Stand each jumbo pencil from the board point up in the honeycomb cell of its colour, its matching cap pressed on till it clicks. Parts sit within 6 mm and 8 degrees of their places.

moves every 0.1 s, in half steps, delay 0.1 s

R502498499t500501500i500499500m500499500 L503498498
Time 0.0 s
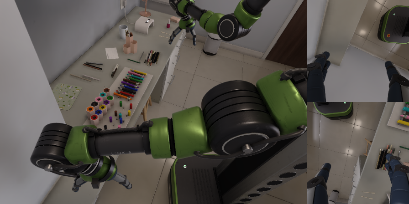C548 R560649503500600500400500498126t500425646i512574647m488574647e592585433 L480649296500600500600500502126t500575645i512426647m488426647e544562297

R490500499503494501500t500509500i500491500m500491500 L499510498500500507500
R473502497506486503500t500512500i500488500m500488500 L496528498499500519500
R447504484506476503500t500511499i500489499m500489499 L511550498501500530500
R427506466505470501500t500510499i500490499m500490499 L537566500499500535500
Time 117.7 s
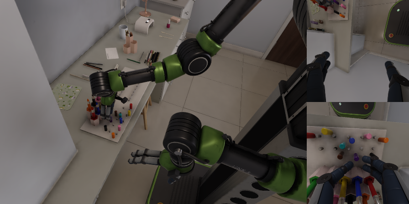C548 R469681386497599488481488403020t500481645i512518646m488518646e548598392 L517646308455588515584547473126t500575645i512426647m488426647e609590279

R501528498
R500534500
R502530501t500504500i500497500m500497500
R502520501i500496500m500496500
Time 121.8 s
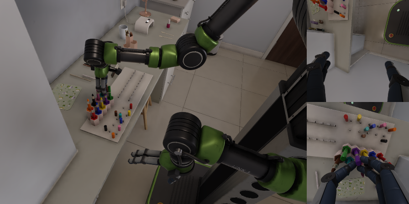C548 R460664407499599488493488401003t500489645i512514647m488504645e546597399 L517646308455588515584547473126t500575645i512426647m488426647e609590279

Rt500498500i500502499m500503500
R503500500t500496500i500503499m500504500
Rt500496500i500504500m500505500
Ri500503500m500506500
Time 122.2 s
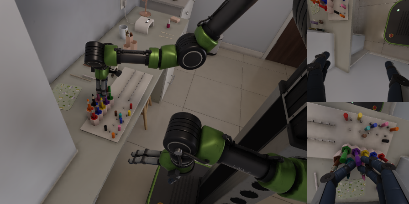C548 R460665407499599488493488401010t500485645i512517646m488508645e546597399 L517646308455588515584547473126t500575645i512426647m488426647e609590279

Rt500498500i500499500m500507501
Rm500506501
hold
Rm500503501
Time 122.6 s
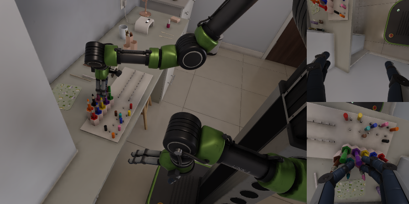C548 R460665407499599488493488401015t500483645i512516646m488514646e546597399 L517646308455588515584547473126t500575645i512426647m488426647e609590279

hold
hold
R507480498
R519466493t500498500i500502500m500502500
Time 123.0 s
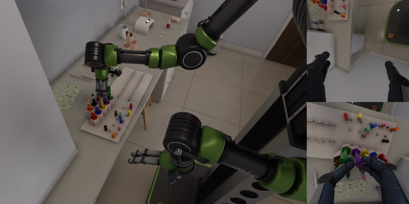C548 R460665407499599488493488401016t500483645i512516646m488516647e546597399 L517646308455588515584547473126t500575645i512426647m488426647e609590279

R550470482500494500500
R583490472500490500500t500498500
R608526464500486500500
R616556461500486500500
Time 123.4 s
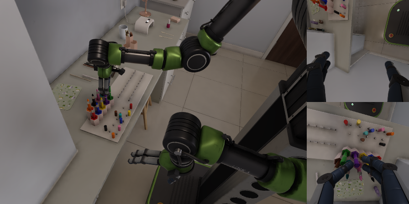C548 R468662404499599488496488401020t500481645i512518646m488518647e556602398 L517646308455588515584547473126t500575645i512426647m488426647e609590279

R612580463500486500500
R601592469500488500500
R579588476498490499500
R558574485
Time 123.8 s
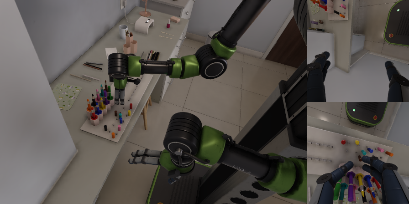C548 R484673398500599488503488401020t500481645i512518646m488518647e571606398 L517646308455588515584547473126t500575645i512426647m488426647e609590279

R535550491
hold
hold
hold
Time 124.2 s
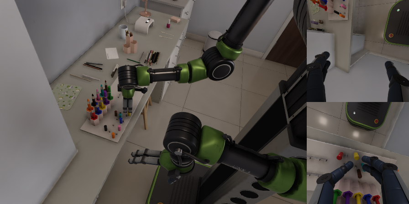C548 R490681397501599488505488401020t500481645i512518646m488518647e574607399 L517646308455588515584547473126t500575645i512426647m488426647e609590279

hold
hold
R500516500
R500530500502500501500
R500536500
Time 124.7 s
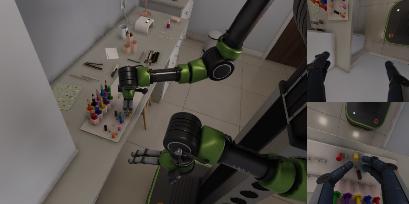C548 R490682397501599487505487401020t500481645i512518646m488518647e574607398 L517646308455588515584547473126t500575645i512426647m488426647e609590279

R500530500t500504500i500496500m500495500
R500520500t500505500
R503512500500500500500t500505500i500495500m500494500
R503506500t500505500i500495500m500494500
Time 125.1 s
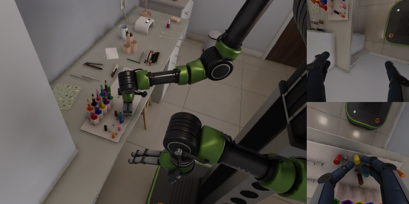C548 R490687397500599488505488401011t500485645i512514646m488513647e573607398 L517646308455588515584547473126t500575645i512426647m488426647e609590279

Rt500505500i500495500m500494500
Rt500501500i500501500m500494500
Rt500501500i500499500m500497500
Rt500504498i500496498m500498498
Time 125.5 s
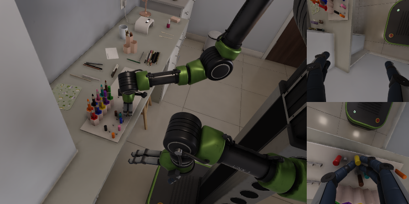C548 R490687397501599488505488401006t500487646i512513647m488507647e573607398 L517646308455588515584547473126t500575645i512426647m488426647e609590279

Rt500506498i500493498m500498498
Ri500494498
Rt500505498i500494498
R502496501m500499500
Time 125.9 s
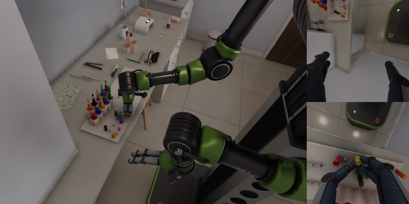C548 R490687397501599488505488401003t500489645i512513647m488505645e573607398 L517646308455588515584547473126t500575645i512426647m488426647e609590279

R500480500i500493498
R497458500
R490426499500502500500
R479400500
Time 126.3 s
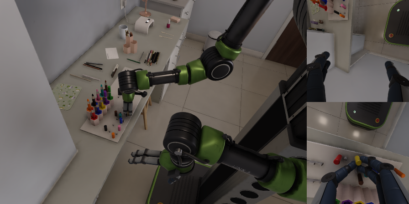C548 R489683397500599488505488401002t500489645i512513647m488504645e573607398 L517646308455588515584547473126t500575645i512426647m488426647e609590279

R462380501500506500500
R442374503500508500500
R421382503500512500500
R401396504500514500500
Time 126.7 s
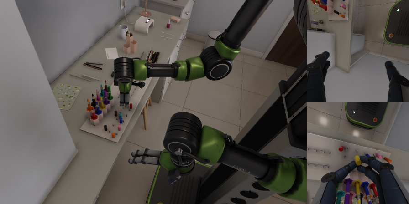C548 R483667397500599488502488401002t500489645i512513647m488504645e568606398 L517646308455588515584547473126t500575645i512426647m488426647e609590279

R387420505500514500500
R381444505500514500500
R394472503
R415492503500506500500
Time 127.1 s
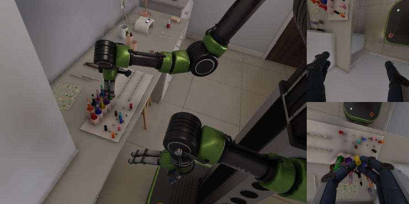C548 R466655397499599488495488401002t500489645i512513647m488504645e550599396 L517646308455588515584547473126t500575645i512426647m488426647e609590279

R448502502
hold
R492500501
hold
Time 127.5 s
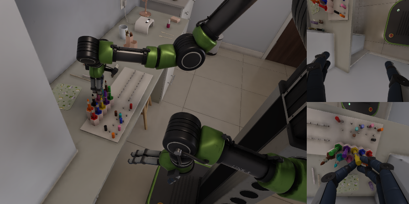C548 R458655398499599488493488401002t500489645i512513647m488504645e543595396 L517646308455588515584547473126t500575645i512426647m488426647e609590279

hold
hold
R500512503
R499526504t500503499i500492497
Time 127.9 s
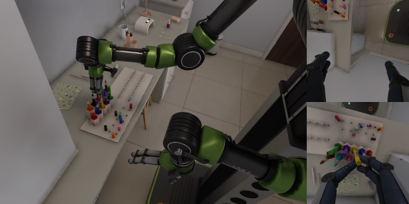C548 R457655398499599488493488401002t500489645i512513647m488504645e542595396 L517646308455588515584547473126t500575645i512426647m488426647e609590279

R499540504
R502546504
R502544501
R504538501t500503499i500494498
